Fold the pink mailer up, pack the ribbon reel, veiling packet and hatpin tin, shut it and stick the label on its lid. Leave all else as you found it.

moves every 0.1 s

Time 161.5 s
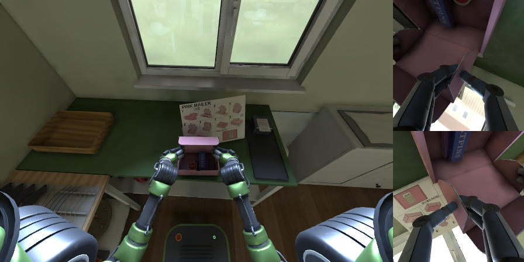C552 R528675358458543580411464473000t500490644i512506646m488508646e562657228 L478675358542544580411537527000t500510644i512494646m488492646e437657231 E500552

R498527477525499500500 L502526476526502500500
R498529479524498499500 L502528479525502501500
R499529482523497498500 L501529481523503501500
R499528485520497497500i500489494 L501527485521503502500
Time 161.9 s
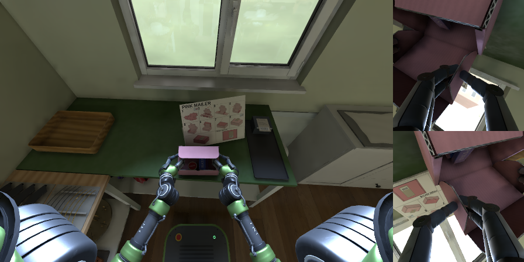C552 R528681353458523588411472465000t500490644i512506646m488508646e569653218 L477681353542523588411528535000t500510644i512494646m488492646e430654221 E500552

R499526488518497497500 L501525488518504503500i500512493
R499521491514497497500 L501520491514503503500
R499516494510497497500 L500515493510503503500
R499510496 L500509496
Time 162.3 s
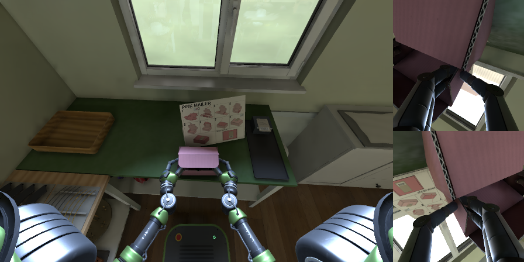C552 R528688349457506590411483458000t500490644i512506646m488508646e569653217 L477689349544506590411517542000t500510644i512494646m488492646e429653220 E500552

R499506498
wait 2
Rt500504499i500488494 Lt500494498m500503499
hold
L501501499t500497499i500506497m500501500
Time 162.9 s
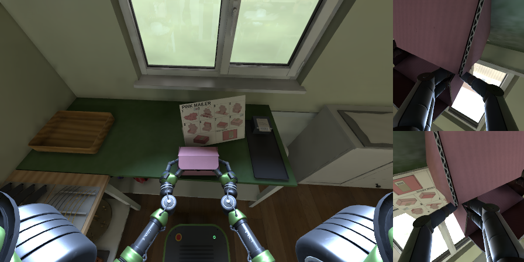C552 R528689349456504590411485457000t500490644i512506646m488508645e569653218 L477690349544504590411515543000t500510644i512494646m488492646e429653221 E500552

L501501498t500499500i500499500m500501500
L501501495t500501500i500498500m500499500
L500500490t500503500i500497500m500497500
L497499481t500504500i500497500m500496500
